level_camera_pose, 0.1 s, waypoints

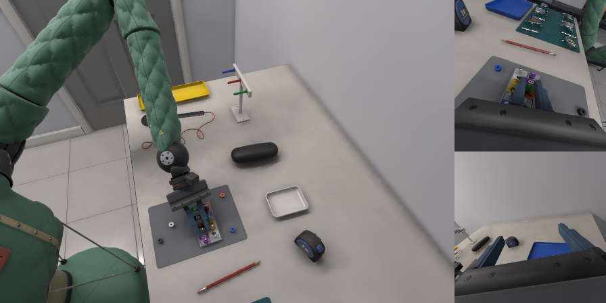R 137 475 -100, 73 15 67, 66 11 -74, 110. L -76 686 259, 38 53 -76, -89 0 -45, 19. Camera 710, -1 80 60, 100 1 0
R534619225573515567566511426110 L481671315538553424411500455019

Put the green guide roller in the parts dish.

L481671315538553424411500455000
